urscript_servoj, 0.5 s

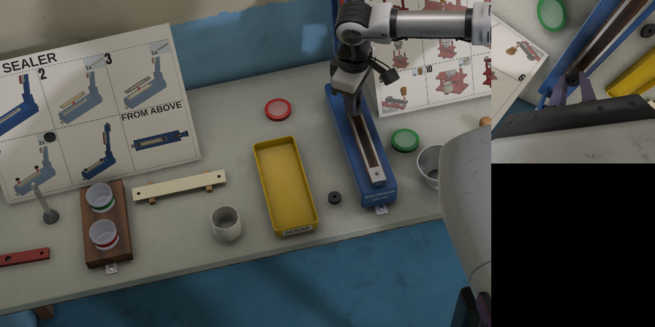R joints 31 94 -96 97 -87 84 -165, 745 161 97, 0 0 -100, -78 63 0, 24. Torso joints 656. Camera -313 453 1384, 60 -3 -80, -19 -98 -10
servoj([0.5333, 1.6384, -1.6721, 1.6929, -1.5139, 1.4584, -2.8822])
rq_move(200)
set_torso([0.656])

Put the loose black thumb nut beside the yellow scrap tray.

servoj([0.5331, 1.6425, -1.6756, 1.6934, -1.5110, 1.4541, -2.7004])
rq_move(165)
